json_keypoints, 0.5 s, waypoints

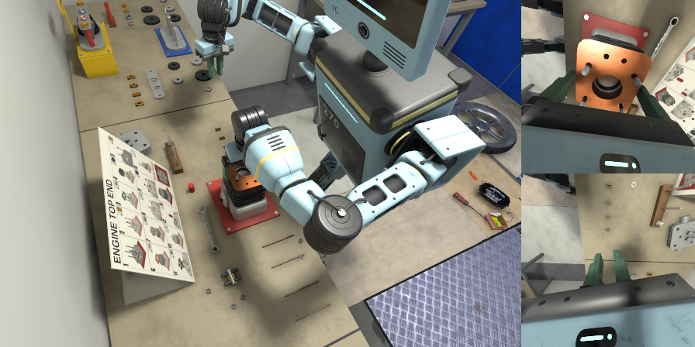R 396 -329 282, 0 1 -100, 96 27 0, 20. L 420 9 185, -2 -5 -100, 100 1 -2, 108. Base. Camera 653 505 920, -30 -51 -81, -91 39 8
{"right": {"points": [396.2, -330.0, 401.9, 377.1, -334.4, 281.8, 415.6, -323.6, 281.9]}, "left": {"points": [422.5, 14.4, 304.8, 484.2, 9.2, 183.8, 356.5, 8.1, 186.1]}, "base": [0.0, 0.0, 0.000]}

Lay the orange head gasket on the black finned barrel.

{"right": {"points": [396.2, -329.8, 402.0, 377.1, -334.3, 281.9, 415.6, -323.4, 282.0]}, "left": {"points": [420.8, 14.8, 292.3, 481.8, 9.5, 172.3, 359.4, 8.4, 172.6]}}
